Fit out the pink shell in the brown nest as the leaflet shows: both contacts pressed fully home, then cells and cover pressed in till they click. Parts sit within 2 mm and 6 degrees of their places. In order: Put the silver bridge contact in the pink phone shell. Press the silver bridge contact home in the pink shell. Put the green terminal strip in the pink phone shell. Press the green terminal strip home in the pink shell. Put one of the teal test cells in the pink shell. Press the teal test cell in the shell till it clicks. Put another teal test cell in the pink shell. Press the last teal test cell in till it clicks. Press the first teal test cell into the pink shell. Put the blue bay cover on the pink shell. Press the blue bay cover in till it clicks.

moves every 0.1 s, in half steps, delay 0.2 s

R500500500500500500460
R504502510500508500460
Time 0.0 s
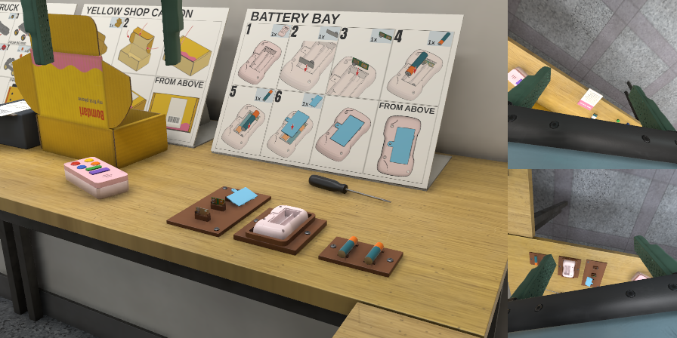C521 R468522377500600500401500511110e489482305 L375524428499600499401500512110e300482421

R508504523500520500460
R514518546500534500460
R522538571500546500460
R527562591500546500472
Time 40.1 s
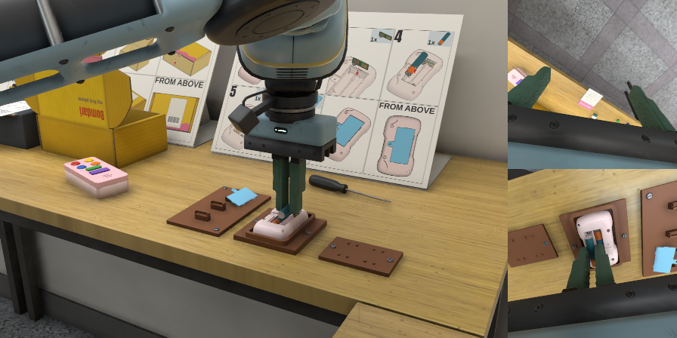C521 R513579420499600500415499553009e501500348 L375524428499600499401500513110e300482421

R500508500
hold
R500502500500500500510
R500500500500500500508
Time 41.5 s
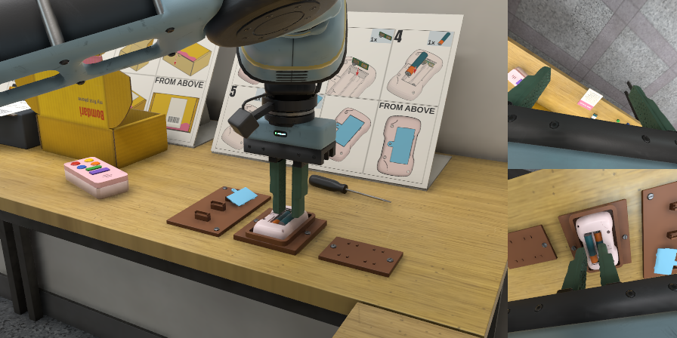C521 R512579421499600500415499553011e501501348 L375524428499600499401500513110e300482421

hold
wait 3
R500504500
R500506498
R500506498
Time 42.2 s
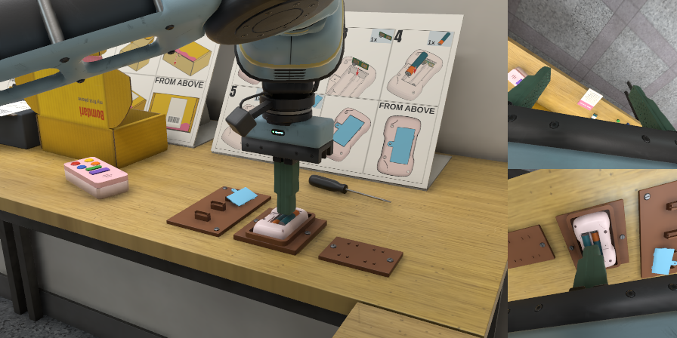C521 R512579421499600500415499553000e501500349 L375524428499600499401500513110e300482421

R500506500
R500508500
R500510500
R500512498
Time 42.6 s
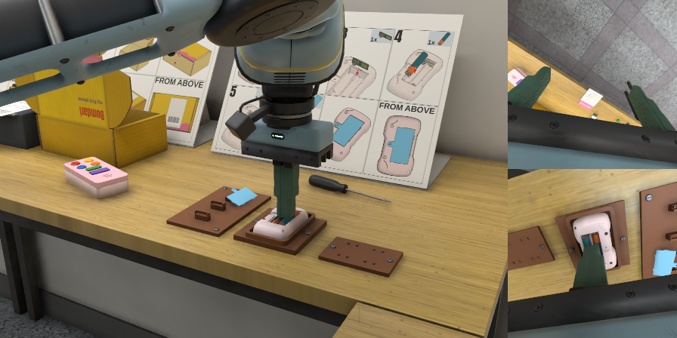C521 R512580421499600500415499553000e501501349 L375524428499600499401500513110e300482421

R500516498
R502518498
R501518496
R501516496
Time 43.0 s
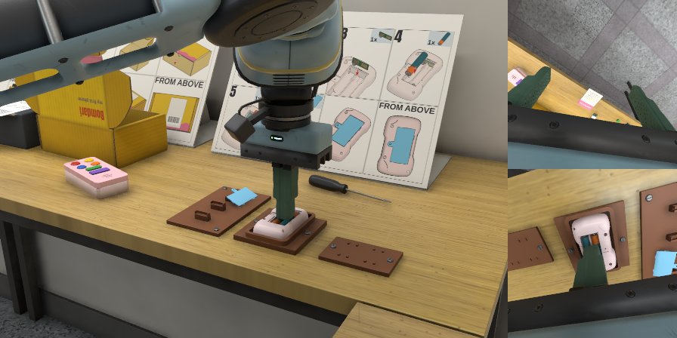C521 R512581421500600501415499553000e501501349 L375524427500600499401500513110e300482421

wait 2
R502506498
R500496500
R500480502
R497466507500498502500
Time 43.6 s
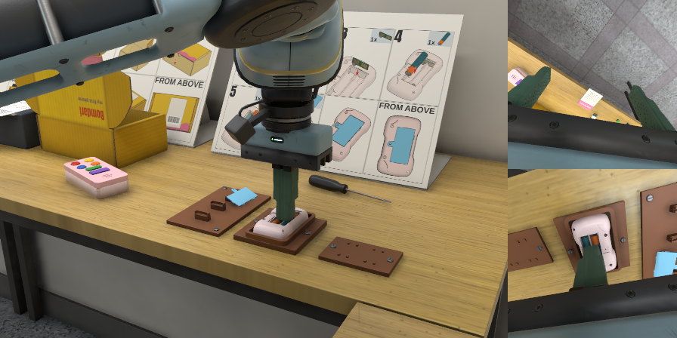C521 R512582421499600500415499553000e501501349 L375524428499600499401500512110e300483421

R489462520505488507500
R484468537510474512540
R476482553515448518540
R470494562522426521540
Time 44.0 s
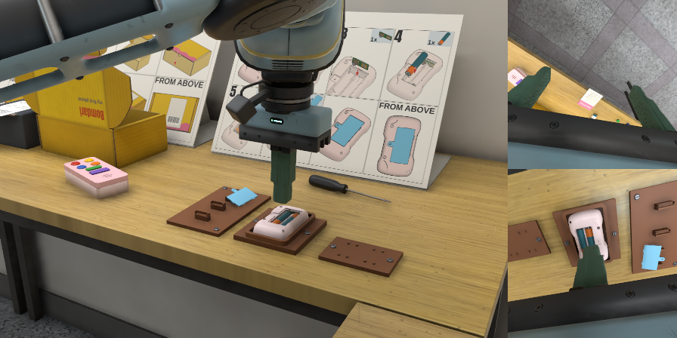C521 R510575424495600503412495547000e500500349 L375524427499600499401500512110e300482421

R468500564529414517540
R470500562535408512535
R473502555537402506500
R476504549541402501500
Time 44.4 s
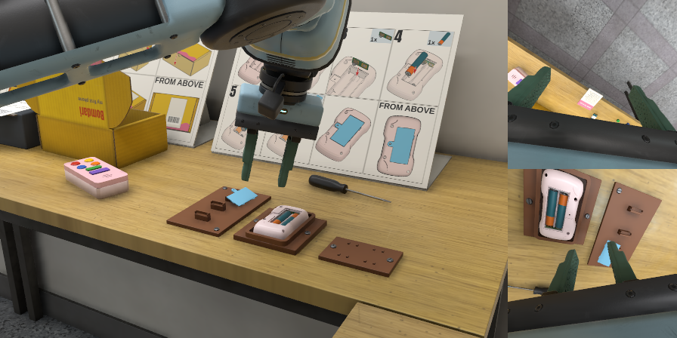C521 R504573437477597513403478492049e499502356 L375524428499600499401500513110e300482421

R485508531536414496500
R492514513527430491500
R499514504517454491500
R500514500509476494500
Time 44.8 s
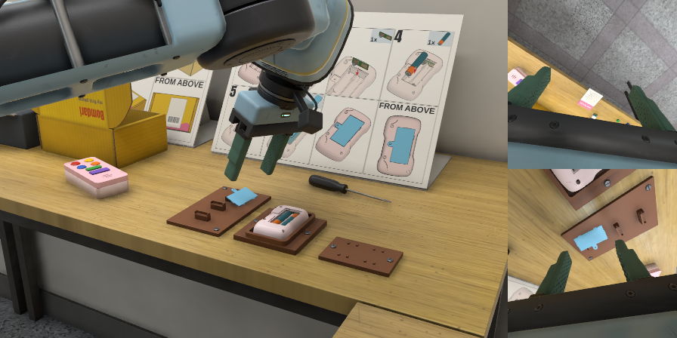C521 R499574445466592519430489429062e499507362 L375524428499600499401500513110e300482421

R500508500504490497500
hold
R500500500
hold
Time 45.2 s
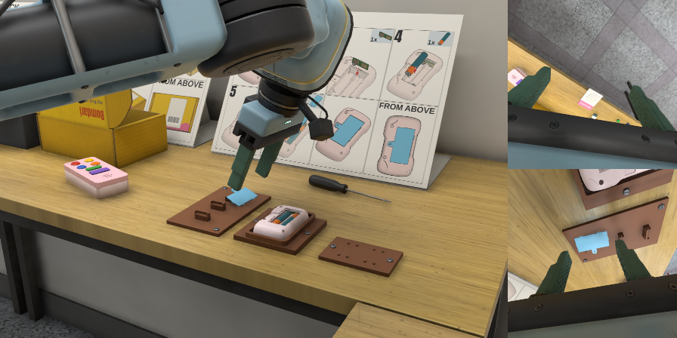C521 R499577445466592519443496418062e499509362 L375524428499600499401500513110e300482421

hold
R498504500
R498508500
R496516503
R494522503502500500500
R492524503
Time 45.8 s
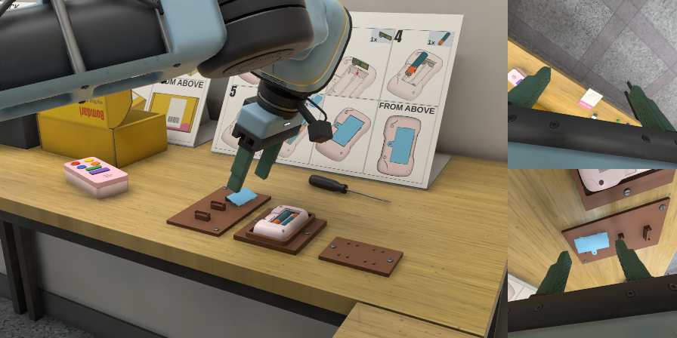C521 R499578445466592519443496418062e499509363 L375524428499600499401500513110e300482421

R492522503
R493518505
R494514503
R498508502
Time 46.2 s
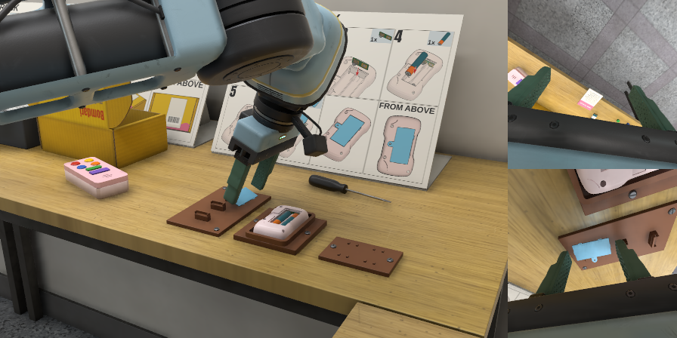C521 R497583446466592520443497418062e498511363 L375524428499600499401500513110e300482421

hold
hold
R500500500500500500485
hold
hold
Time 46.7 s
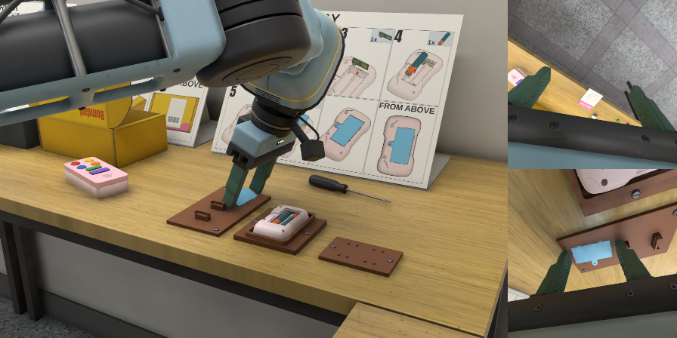C521 R497584447466592520443497418062e498511364 L375524428499600499401500513110e300482421

hold
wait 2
R500490500
R500478498
R503464493498498498500
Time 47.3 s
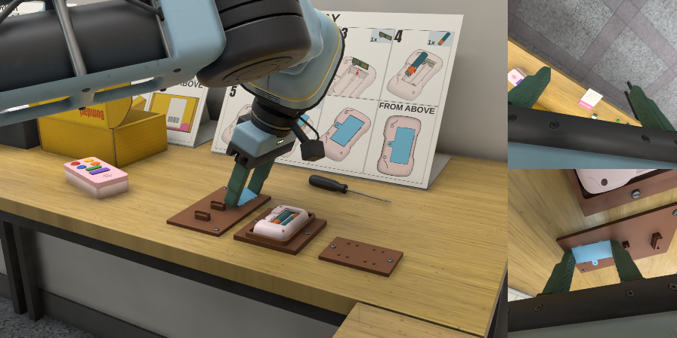C521 R497584447466592520443497418051e498511364 L375524428499600499401500513110e300482421

R510458484497498494500
R522460464493498485500
R533468442488496478500
R540482426483494472500
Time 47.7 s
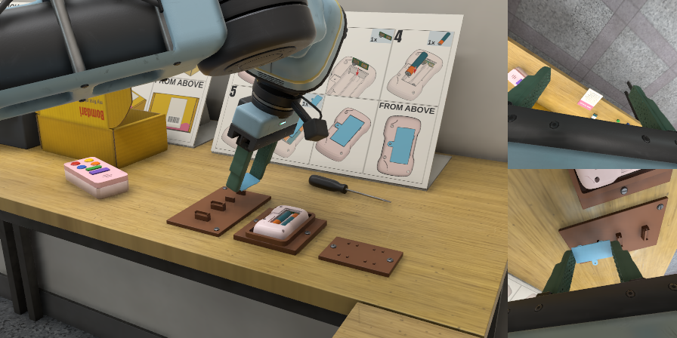C521 R498576444469593518443498418051e499509362 L375524428499600499401500513110e300482421

R543498420481494471500
R540514426483496472500
R534522438486496476500
R522524460489496486500
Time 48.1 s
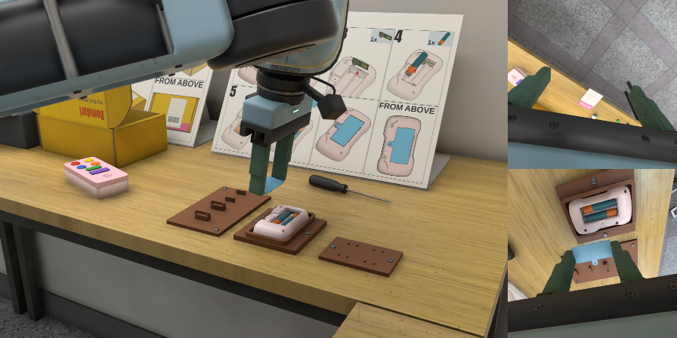C521 R507574429489599507446500416051e502506351 L375524428500600499401500513110e300482421

R511520480495498493500
R505512493
hold
hold
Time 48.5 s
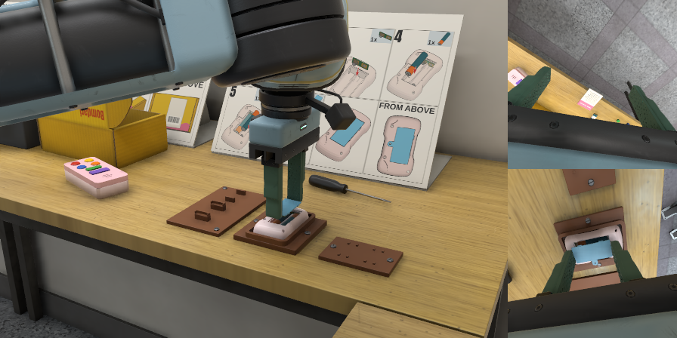C521 R511578421499600501448500415051e503508346 L375524428499600499401500512110e300482421

hold
R498502500
R498506500498500500500
R500508498
R500510498
R500510498
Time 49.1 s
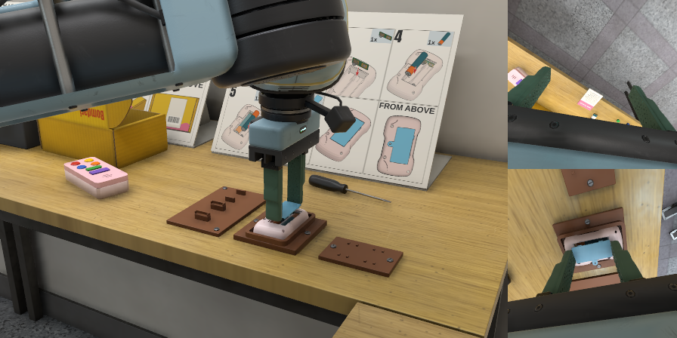C521 R511579421499600500448500415051e503508346 L375524428499600499401500513110e300482421

R500508500
hold
R500502500500500500510
R500502500500500500507
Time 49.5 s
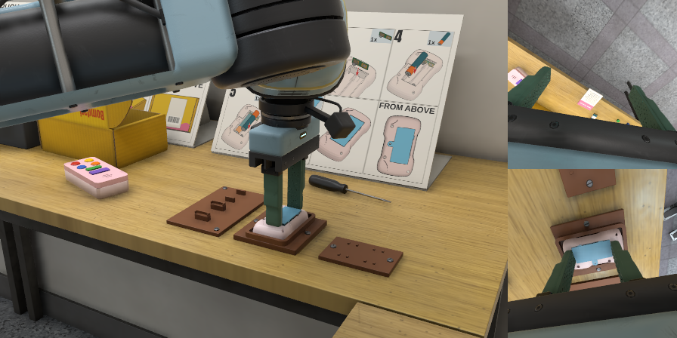C521 R511581421499600500448499415051e503509346 L375524428499600499401500513110e300482421

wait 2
R500500500
R500498500
R500496500
R500492500
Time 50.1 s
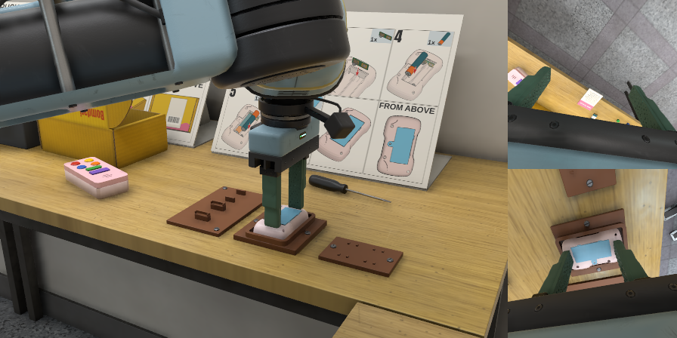C521 R511581421499600500447500415058e503509346 L375524428499600499401500513110e300482421

R500492500
hold
hold
R500500500500500500460
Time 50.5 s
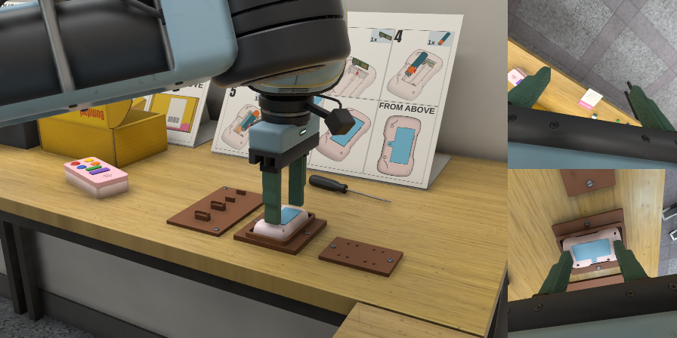C521 R511580421499600500447500415058e503508346 L375524428499600499401500513110e300482421

R500500500500500500460
R500500500500500500460
R500500500500500500460
hold
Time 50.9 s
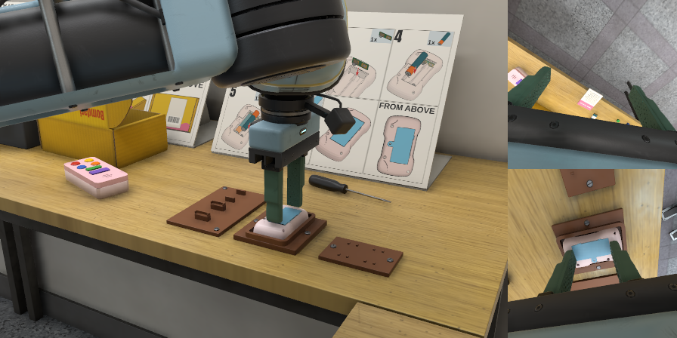C521 R511579421499600500448500415041e503508346 L375524428499600499401500513110e300482421

hold
hold
hold
R500502502
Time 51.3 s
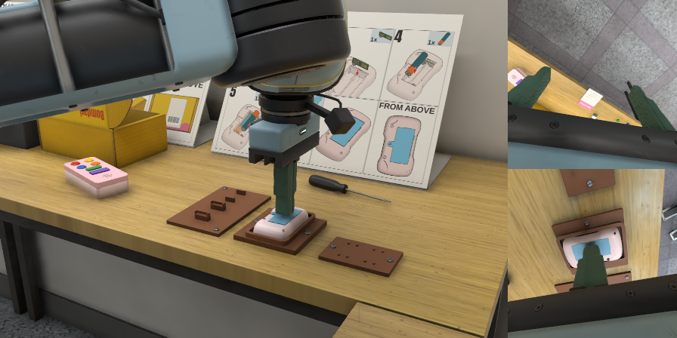C521 R511579421499600500448500415000e503508346 L375524428499600499401500513110e300482421

R500506502
R500508500
R500508500
R500508498
R500512498
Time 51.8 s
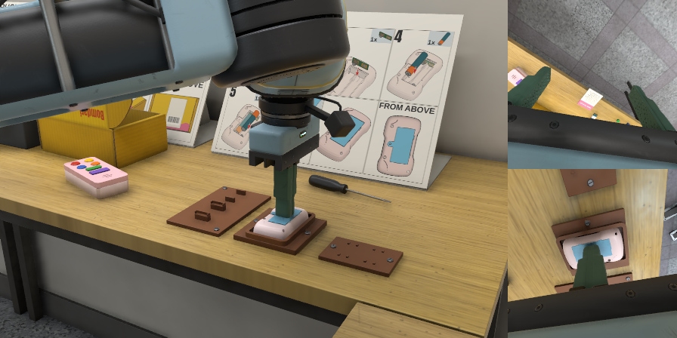C521 R511581421499600500448500415000e503509347 L375524428499600499401500513110e300482421

R500514498
R499518496498498500500
R501522496
R499526496498500500500
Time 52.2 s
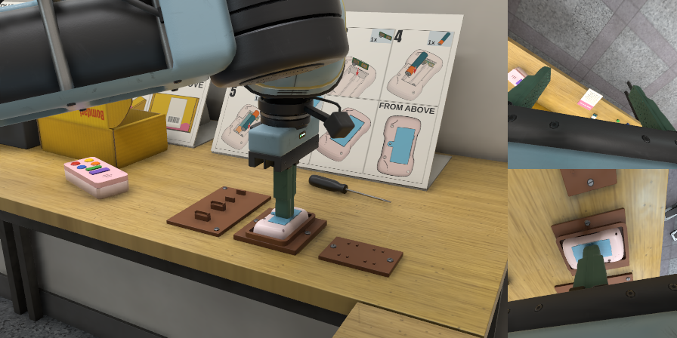C521 R511581421499600501448500415000e503509347 L375524427500600499401500513110e300482421

R501528494
R501532494
hold
hold
R499524496
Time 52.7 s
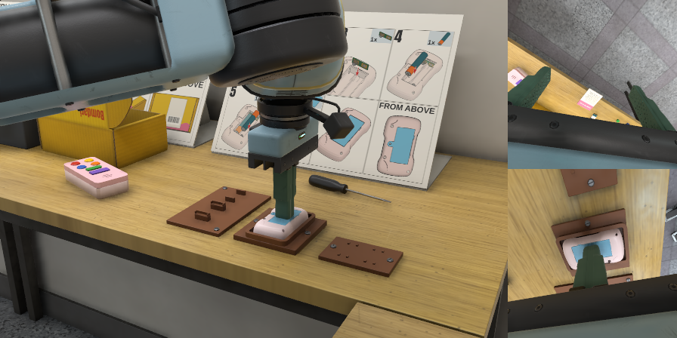C521 R511581421500600501448501415000e503509347 L375524427500600499401500513110e300482421

R500512498
R500492498
R498468498
R487440494
R475428486500500500540
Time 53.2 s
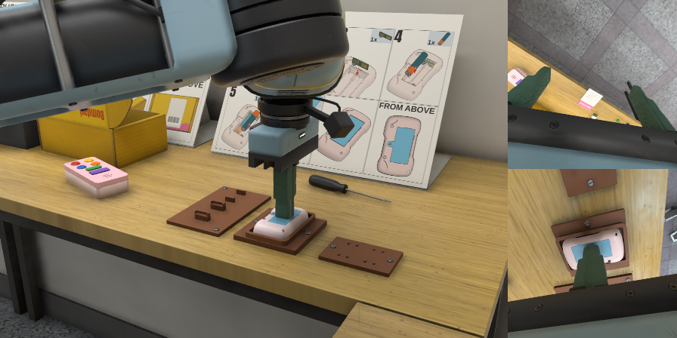C521 R511581421499600500448499415000e503508347 L375524428499600499401500512110e300483421

R468428479500500500540
R466430479500500500540
R473436486500500500540
R485444492500500500540
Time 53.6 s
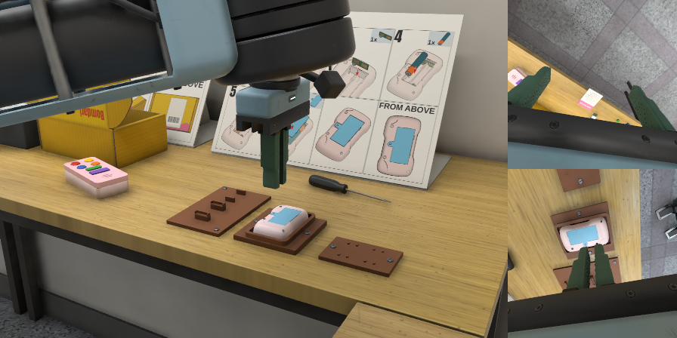C521 R507567418499600500448500415016e503507341 L375524428499600499401500513110e300482421

R493460497498500502535
R500474498
R502488500
hold
